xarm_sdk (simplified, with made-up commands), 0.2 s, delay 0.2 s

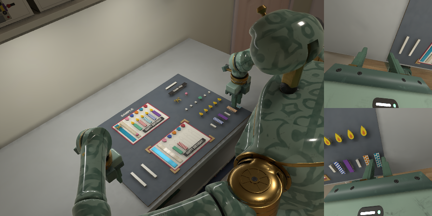R 307 -348 34, 0 0 -100, -26 -96 0, 21. L 494 270 109, 0 0 -100, -26 -96 0, 60. Base. Camera 35 591 893, 43 -60 -67, -85 -51 -8
right.set_servo_cartesian([307.2, -347.8, 34.5, -180.0, 0.1, -15.2])
right.set_gripper_position(162)
left.set_servo_cartesian([493.5, 269.6, 109.5, 179.8, 0.0, -15.3])
left.set_gripper_position(462)
base.move(0.0, 0.0, 0.0)

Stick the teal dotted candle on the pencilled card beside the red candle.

right.set_servo_cartesian([307.6, -347.8, 27.5, -180.1, 0.0, -15.2])
left.set_servo_cartesian([493.7, 269.6, 109.3, 179.8, 0.0, -15.3])
base.move(0.1, 0.1, 0.0)
